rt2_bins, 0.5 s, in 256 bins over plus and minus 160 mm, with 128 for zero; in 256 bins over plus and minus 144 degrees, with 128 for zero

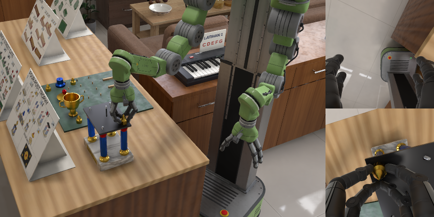R 579 -189 971, 1 2 -100, 81 -58 0, 18, tips 18 -17 145, 18 16 146, -18 4 146, -18 -5 146. L 384 253 907, 0 0 -100, 0 -100 0, 126, tips 18 74 147, 18 -74 147, -18 -74 147, -18 74 147. Base. Camera 1532 730 1956, -65 -49 -58, -63 78 4

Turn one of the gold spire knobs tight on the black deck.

0 129 130 128 128 128 128 249 128 128 128 128 128 128 128 128 128 128 128 128 128 128 128 128 128 128 0 128 128 128 128 128 128 128 128 128 128 128 128 128 128 128
